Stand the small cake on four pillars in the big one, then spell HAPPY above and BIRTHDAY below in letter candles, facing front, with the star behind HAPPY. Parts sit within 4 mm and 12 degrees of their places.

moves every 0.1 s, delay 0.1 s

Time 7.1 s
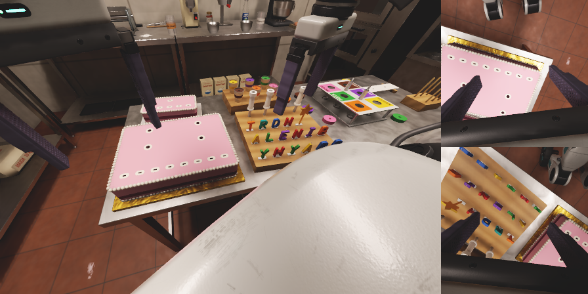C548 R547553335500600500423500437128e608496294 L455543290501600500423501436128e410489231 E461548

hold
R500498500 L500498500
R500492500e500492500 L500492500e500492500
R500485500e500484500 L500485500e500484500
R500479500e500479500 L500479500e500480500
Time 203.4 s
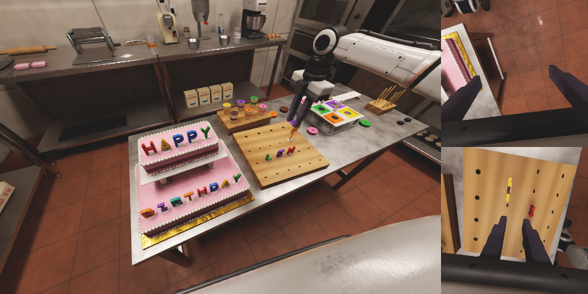C548 R571593365500600499533499405030e606530300 L378557278500600500404500473128e365520211 E485548

R518511516
R509506508
hold
hold
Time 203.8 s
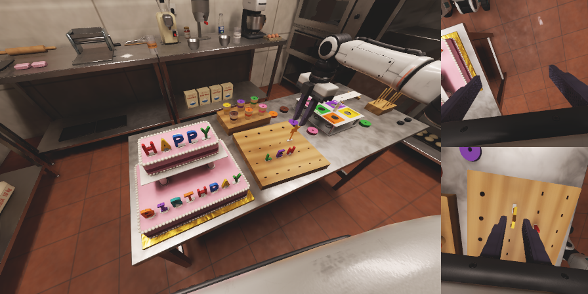C548 R580598373500600499533499405030e603532302 L378557278500600500404500473128e365520211 E485548

hold
R499507501e500497500 Le499496497
R499514500
R499520500
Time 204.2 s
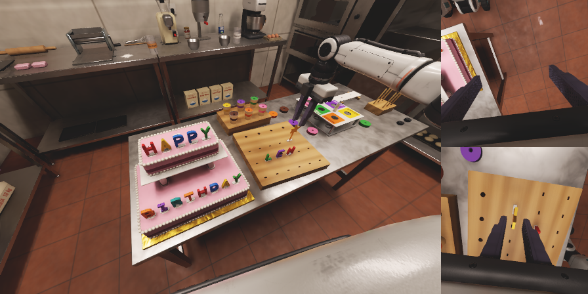C548 R580600373500600500533500405030e603532302 L378558278500600500404500473128e365521211 E485548

R500523500
R500520500
R499515500
R499508500
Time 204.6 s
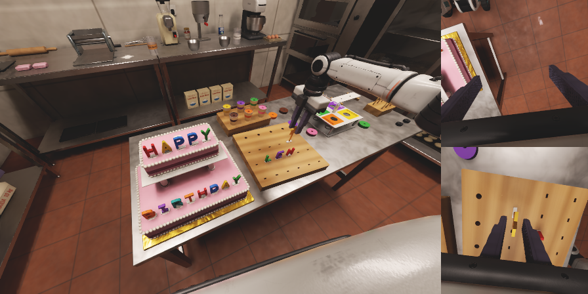C548 R579611373500600499533499405030e603537302 L378559278500600500404500473128e365521211 E485548

hold
hold
R501500500500501500470
hold
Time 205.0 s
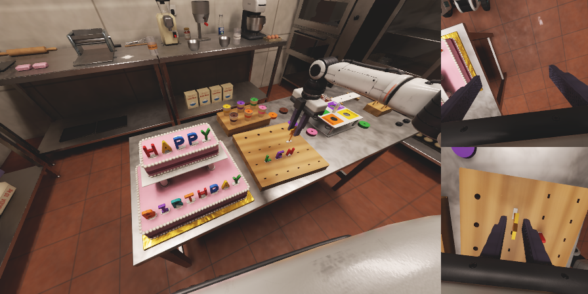C548 R579612373500600500532500405030e602537302 L378559278500600500404500473128e365521211 E485548

R500500500
hold
hold
hold
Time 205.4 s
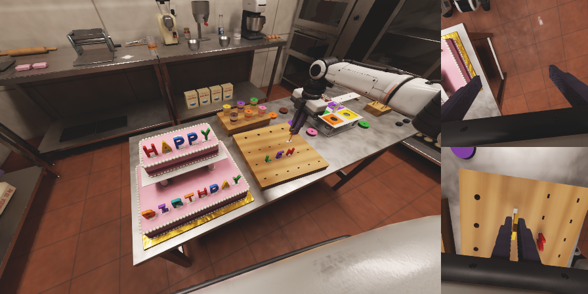C548 R579612373500600500532500405006e603537302 L378559278500600500404500473128e365521211 E485548

hold
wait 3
R500490500
R500479500
R498471499
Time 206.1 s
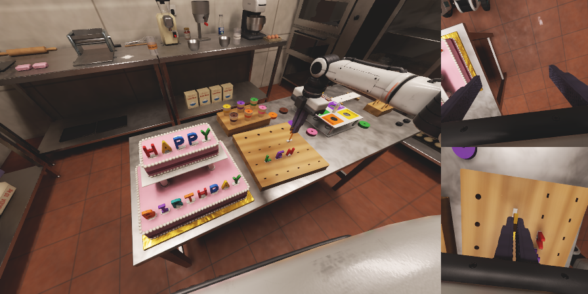C548 R579608373500600500532500405006e603536302 L378559278500600500404500473128e365521211 E485548

R495468498
R486463495500499500500
R475460492e497483501
R466461489e493482504
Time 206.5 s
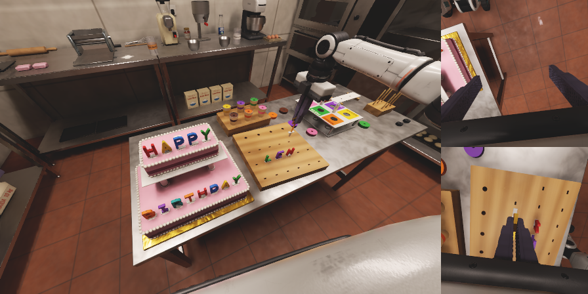C548 R573592371500600500533500405006e603530302 L378559278500600500404500473128e365521211 E485548

R461465487499499500500e490485505
R458470486
R457472486
R455474485500499500500
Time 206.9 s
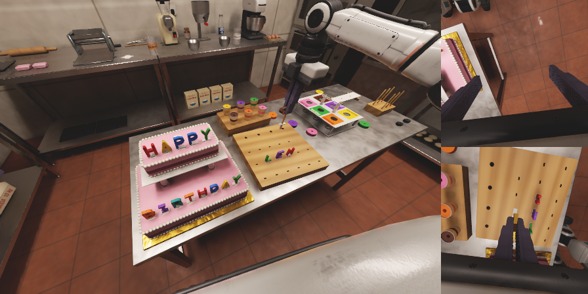C548 R557579365501600500533500406006e599525303 L378559278500600500404500473128e365521211 E485548

R454475485
R454477485499499501500e478487509
R453478485499498501500e475485509
R453480484e472487509
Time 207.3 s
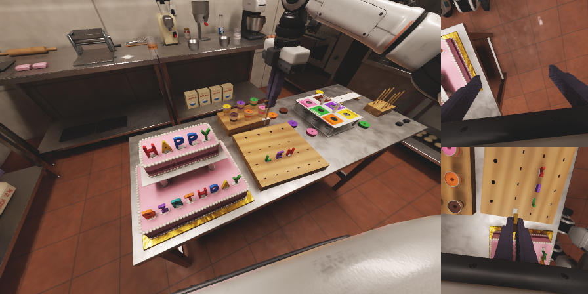C548 R534567358500600500536500407006e588518308 L378559278500600500404500473128e365521211 E485548

R452481484500499500500e470488508
R451483484e468489507
R451484484500499501500e465489507
R451487484500498501500e464490505
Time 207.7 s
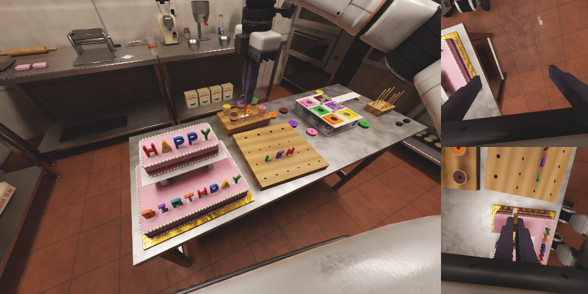C548 R516560351501600500536500407006e577514311 L378559278500600500404500473128e365521211 E485548

R450488484e463485501
R450489484e461482498
R450491483500499500500e459486496
R449493483e457492495
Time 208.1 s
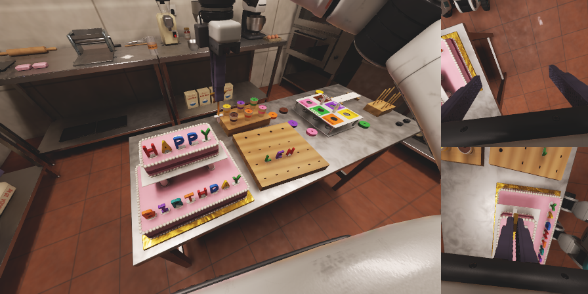C548 R494554344500600500538500408006e560508312 L378559278500600500404500473128e365521211 E485548

R449495484e455495493
R450497484e456496490
R454499485
R464500488
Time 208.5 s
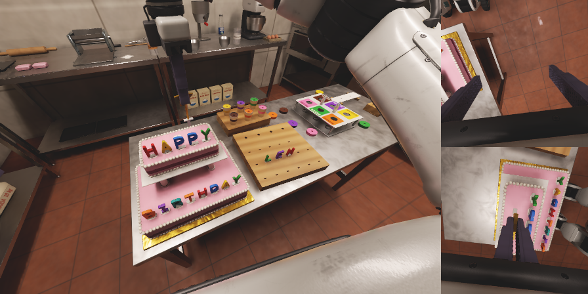C548 R471553336501600499539499408006e540505308 L378559278500600500404500473128e365521211 E485548

R476501492500499501500
R488501497
hold
R500500500
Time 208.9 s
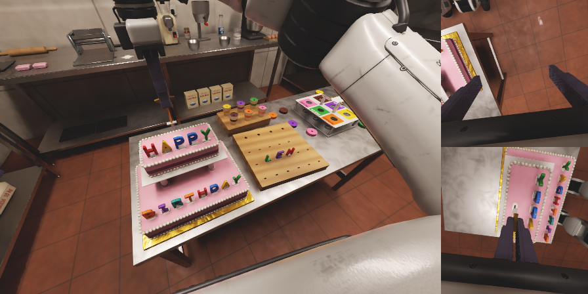C548 R462553334500600499540500408006e528505305 L378559278500600500404500473128e365521211 E485548

hold
R501501500
R502507500
R503513500501500499500
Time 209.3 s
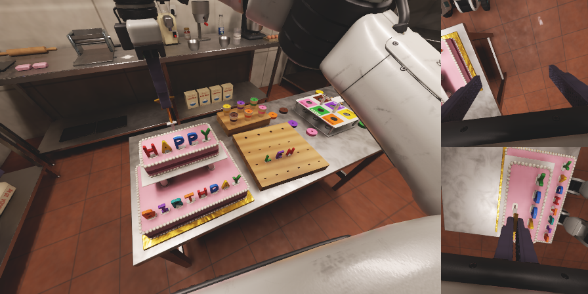C548 R462553334500600500540500408006e529506305 L378559278500600500404500473128e365521211 E485548

R502516500
R501517500
R501517501
R501516501
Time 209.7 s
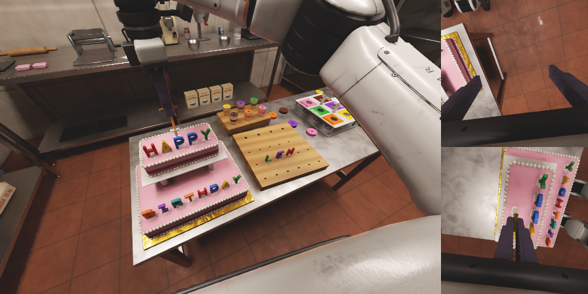C548 R463561334501600500540500408006e532510307 L378559278500600500404500473128e365521211 E485548

R500515500
R500512500
R500507500
hold
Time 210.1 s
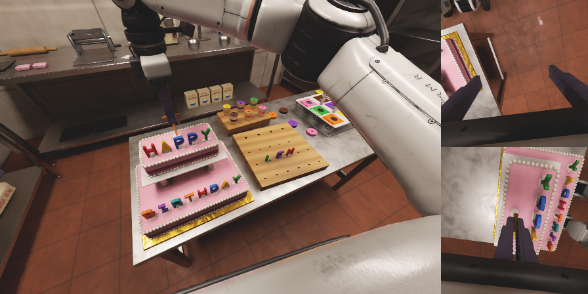C548 R463566334501600500540500408006e533512309 L378559278500600500404500473128e365521211 E485548

hold
hold
R500500500500500500524
hold
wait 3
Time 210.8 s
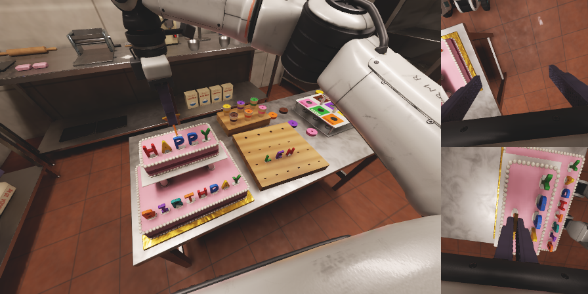C548 R463567334501600500540500408016e533512309 L378559278500600500404500473128e365521211 E485548

hold
hold
hold
hold
R500489500e499490496
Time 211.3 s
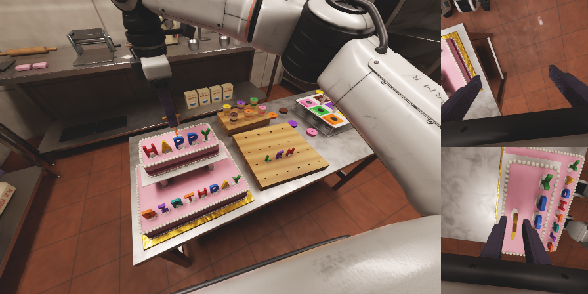C548 R463567334501600500540500408030e533512309 L378559278500600500404500473128e365521211 E485548

R502476500e499485494
R507464501
R515458503499500500540
R530462503499500501540
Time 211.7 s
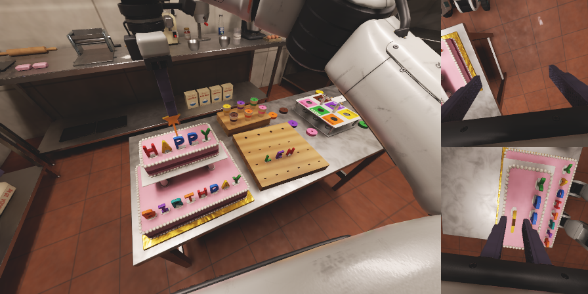C548 R467552334500600500540500408030e533505306 L378559278500600500404500473128e365521211 E485548

R543473500500500500540e542485505
R551484498500500500540e552484503
R553493495500500500540e556489501
R554500494499500499540e556498500
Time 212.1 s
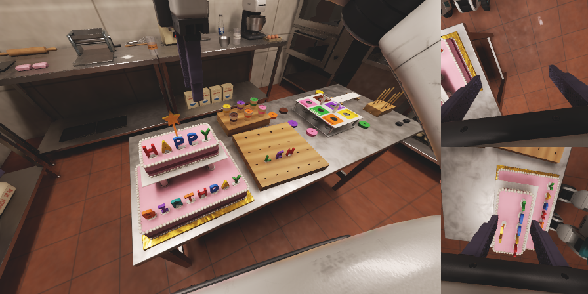C548 R488544334499600501540501408070e555499308 L378559278500600500404500473128e365521211 E485548

R555504494499500499540e554499496
R554509495499500499540e554501492
R552514495499500500540e551506491
R549519496499500499535e546512491
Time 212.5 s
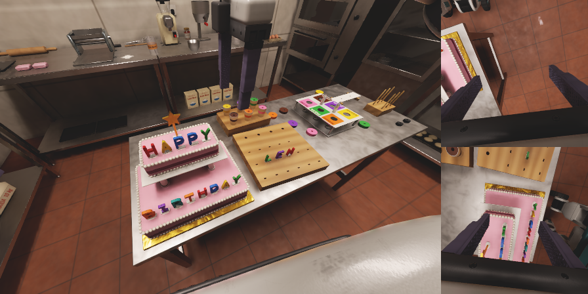C548 R511548331499600500540501408111e579500305 L378559278500600500404500473128e365521211 E485548

R544522497e542516490
R533520498
R522514498
R511507499
